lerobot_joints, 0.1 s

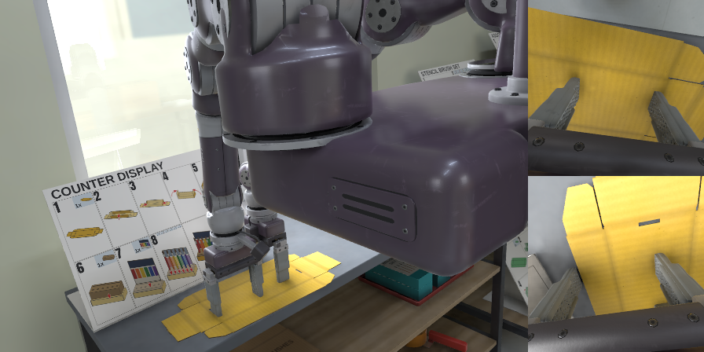R joints -15 94 12 42 1 33 -75, 515 -66 13, -2 1 -100, -100 3 2, 94. L joints -18 83 21 58 0 18 18, 460 56 14, 0 0 -100, 2 100 0, 88. Torso joints 846. Base. Camera -239 431 502, 79 -54 -29, -59 -80 -11
{"right_j1.pos": -14.7, "right_j2.pos": 93.7, "right_j3.pos": 12.3, "right_j4.pos": 41.9, "right_j5.pos": 1.2, "right_j6.pos": 33.0, "right_j7.pos": -74.7, "right_grip.pos": 100, "left_j1.pos": -18.5, "left_j2.pos": 82.9, "left_j3.pos": 20.7, "left_j4.pos": 58.0, "left_j5.pos": -0.3, "left_j6.pos": 18.4, "left_j7.pos": 17.7, "left_grip.pos": 93, "t1.pos": 845.8, "forward.pos": 0.0, "left.pos": 0.0, "turn_left.pos": 0.0}

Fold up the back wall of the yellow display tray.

{"right_j1.pos": -15.0, "right_j2.pos": 92.0, "right_j3.pos": 13.7, "right_j4.pos": 43.8, "right_j5.pos": 1.4, "right_j6.pos": 31.5, "right_j7.pos": -74.6, "right_grip.pos": 100, "left_j1.pos": -18.5, "left_j2.pos": 84.8, "left_j3.pos": 20.2, "left_j4.pos": 56.5, "left_j5.pos": -0.5, "left_j6.pos": 18.4, "left_j7.pos": 18.0, "left_grip.pos": 94, "t1.pos": 844.6, "forward.pos": 0.1, "left.pos": 0.1, "turn_left.pos": 0.0}
